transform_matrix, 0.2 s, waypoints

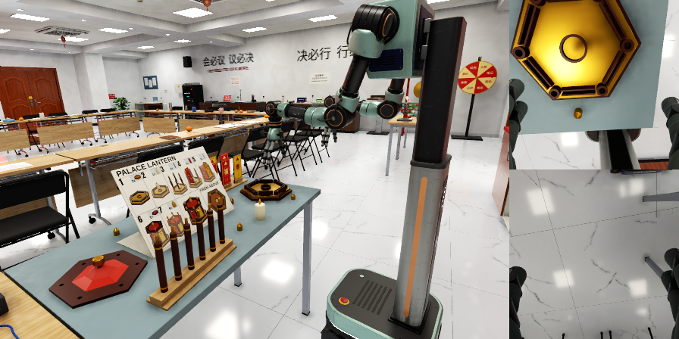R 454 -321 924, 0 0 -100, 0 100 0, 126, tips 0 -75 146, 12 74 147, -12 74 147. L 501 171 923, 0 0 -100, 0 -100 0, 126, tips 0 75 146, 12 -73 147, -12 -73 147. Base. Camera -269 1244 1249, 62 -74 -28, -77 -64 -3
right matrix: -1.000 0.000 -0.002 0.454 0.000 1.000 0.002 -0.321 0.002 0.002 -1.000 0.924; gripper: 0.126; thumb: 0.000 -0.075 0.146; index: 0.012 0.074 0.147; middle: -0.012 0.074 0.147
left matrix: 1.000 0.001 -0.002 0.501 0.001 -1.000 0.001 0.171 -0.002 -0.001 -1.000 0.923; gripper: 0.126; thumb: 0.000 0.075 0.146; index: 0.012 -0.073 0.147; middle: -0.012 -0.073 0.147
base: 0.000 0.000 0.000

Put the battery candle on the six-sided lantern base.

right matrix: -1.000 0.000 -0.001 0.454 0.000 1.000 0.000 -0.321 0.001 0.000 -1.000 0.924
left matrix: 1.000 0.001 -0.001 0.487 0.001 -1.000 0.000 0.208 -0.001 0.000 -1.000 0.912; gripper: 0.108; thumb: 0.000 0.063 0.145; index: 0.012 -0.061 0.147; middle: -0.012 -0.061 0.147
